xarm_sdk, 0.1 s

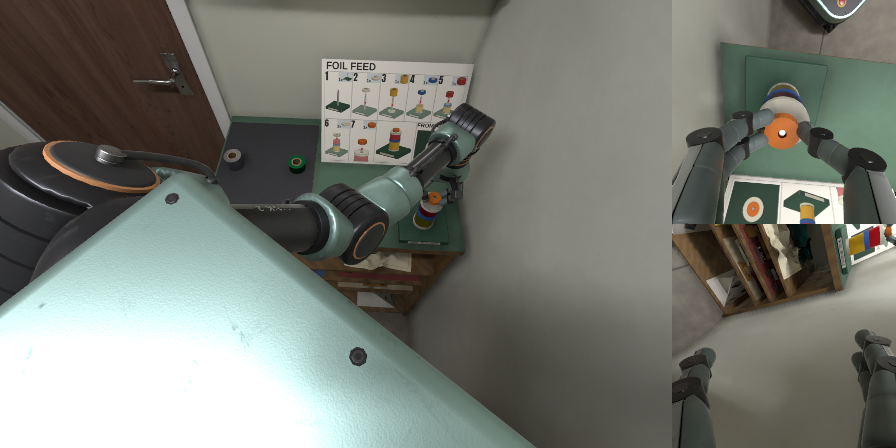R 164 -186 27, 77 36 -52, 57 -3 82, 126, tips 0 -75 146, 12 74 147, -12 74 147. L 602 125 149, 0 0 -100, -63 78 0, 22, tips 0 20 145, 12 -17 146, -12 -21 146. Base. Head 39 61. Camera 100 39 822, 37 30 -88, 63 -78 0
right.set_servo_cartesian([164.1, -186.0, 27.3, 122.3, -12.9, 106.9])
right.set_gripper_position(850)
right.move_thumb(0.0, -74.9, 145.6)
right.move_index(11.5, 73.6, 146.7)
right.move_middle(-11.5, 73.6, 146.7)
left.set_servo_cartesian([602.2, 125.1, 149.3, -180.0, -0.4, -140.8])
left.set_gripper_position(149)
left.move_thumb(0.0, 20.0, 145.3)
left.move_index(11.5, -17.1, 146.3)
left.move_middle(-11.5, -21.3, 146.2)
base.move(0.0, 0.0, 0.0)
head.move(39.0, 61.3)

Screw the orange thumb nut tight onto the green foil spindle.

right.set_servo_cartesian([164.6, -185.6, 27.3, 122.3, -12.8, 106.9])
left.set_servo_cartesian([605.9, 128.0, 149.8, -180.1, -0.2, -169.6])
left.set_gripper_position(50)
left.move_thumb(0.0, 3.0, 138.4)
left.move_index(11.5, -7.0, 142.9)
left.move_middle(-11.5, -7.0, 141.3)
base.move(0.1, -0.1, 0.0)
